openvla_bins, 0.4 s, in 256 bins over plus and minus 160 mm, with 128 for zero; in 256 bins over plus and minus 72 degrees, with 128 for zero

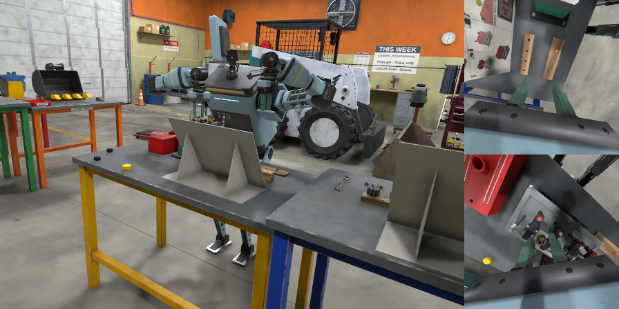R -175 -205 1633, -5 96 27, 96 -2 27, 29. L 152 -213 1420, -5 96 27, 55 -20 81, 46. Base. Camera 1269, 6 -96 -27

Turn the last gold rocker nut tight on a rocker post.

128 128 128 128 128 128 0 128 128 128 128 128 128 106 128 128 128
